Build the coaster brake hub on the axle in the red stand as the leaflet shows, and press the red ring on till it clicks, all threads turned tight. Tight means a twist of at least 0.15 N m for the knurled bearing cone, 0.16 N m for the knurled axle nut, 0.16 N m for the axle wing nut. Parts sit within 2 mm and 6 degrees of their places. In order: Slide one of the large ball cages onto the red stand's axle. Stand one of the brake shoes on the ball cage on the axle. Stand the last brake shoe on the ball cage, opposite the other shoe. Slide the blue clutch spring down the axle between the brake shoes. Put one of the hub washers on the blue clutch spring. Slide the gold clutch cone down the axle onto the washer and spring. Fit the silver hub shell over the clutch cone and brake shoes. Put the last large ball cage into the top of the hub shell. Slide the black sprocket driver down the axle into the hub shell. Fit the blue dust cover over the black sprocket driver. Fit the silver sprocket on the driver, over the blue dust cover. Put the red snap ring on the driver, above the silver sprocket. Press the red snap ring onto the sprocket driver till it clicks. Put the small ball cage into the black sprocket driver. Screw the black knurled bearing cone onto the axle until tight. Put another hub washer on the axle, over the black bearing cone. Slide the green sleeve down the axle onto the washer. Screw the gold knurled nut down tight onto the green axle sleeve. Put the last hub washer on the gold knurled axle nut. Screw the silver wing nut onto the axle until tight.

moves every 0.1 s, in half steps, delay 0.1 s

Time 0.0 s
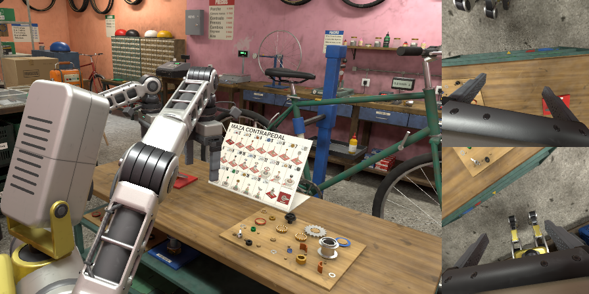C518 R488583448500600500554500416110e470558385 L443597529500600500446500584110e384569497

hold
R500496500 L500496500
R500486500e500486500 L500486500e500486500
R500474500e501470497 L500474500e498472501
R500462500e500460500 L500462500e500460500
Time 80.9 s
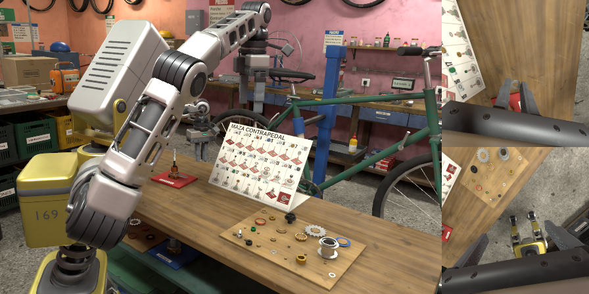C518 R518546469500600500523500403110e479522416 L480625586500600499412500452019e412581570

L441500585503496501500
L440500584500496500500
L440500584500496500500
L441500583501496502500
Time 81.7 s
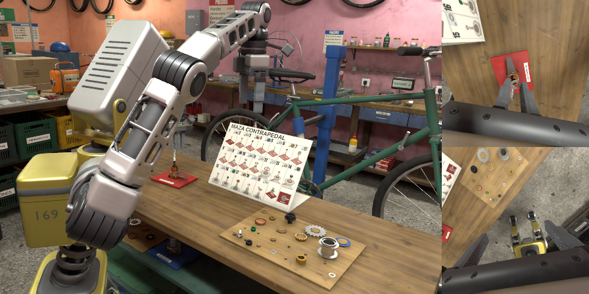C518 R517546469500600500523500403110e479522416 L453625625501600499415500447019e408582570

L473500539
L487500520
hold
hold
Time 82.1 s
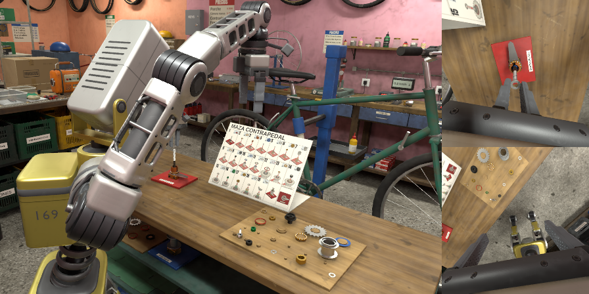C518 R517546469500600500523500403110e479522416 L449625630500600500416500446019e411581570

hold
L500510500
L500518500
L500522500
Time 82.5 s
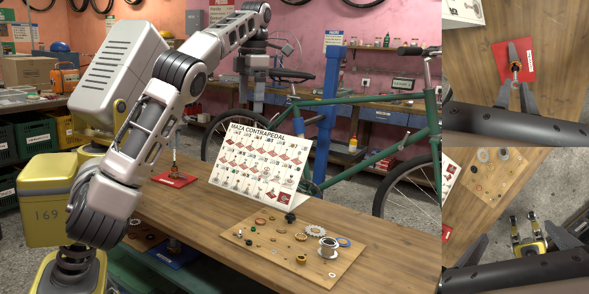C518 R518546469500600500523500403110e479522416 L449627630500600500416500446019e411581570

L500522500
L500530500
L502540499
L500556500
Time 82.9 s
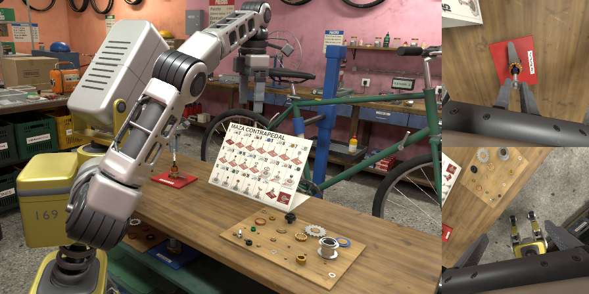C518 R518546469500600500523500403110e479522416 L449633630500600500416500446019e410582570

L500566500
L500562500
L500548500
L500532500
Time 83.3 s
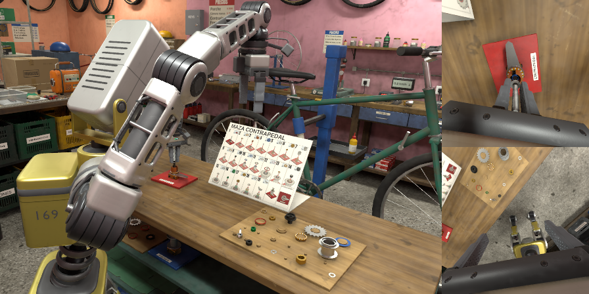C518 R518546469500600500523500403110e479522416 L449647630500600500416500446019e410584570

L500520500500500500513
L500510500
hold
hold
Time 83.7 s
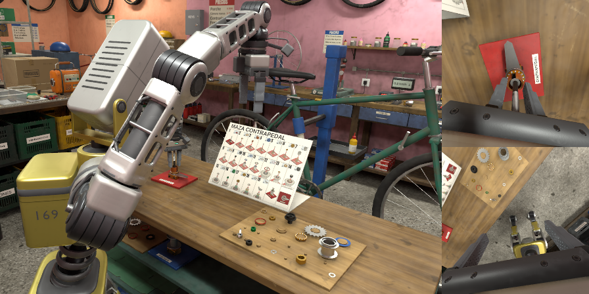C518 R518546469500600500523500403110e479522416 L449650630500600500416500446032e411584570

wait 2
L500478500
L500452500
L500426500
L504410495500498500511
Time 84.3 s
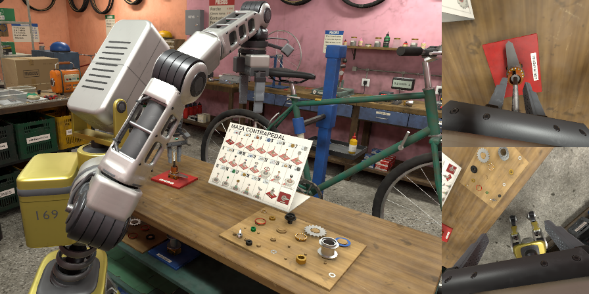C518 R518546469500600500523500403110e479522416 L449643630500600500416500446032e410583570

L517412478499492498500
L532426453496486498500
L547460432495478496500
L560492419495474496500
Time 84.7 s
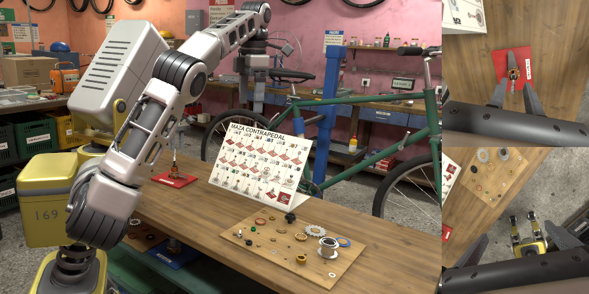C518 R518546469500600500523500403110e479522416 L456625621502600498422501438032e407582569

L564510414493472497500
L564514411492470495500
L564514411494470494500
L563514412496470493500
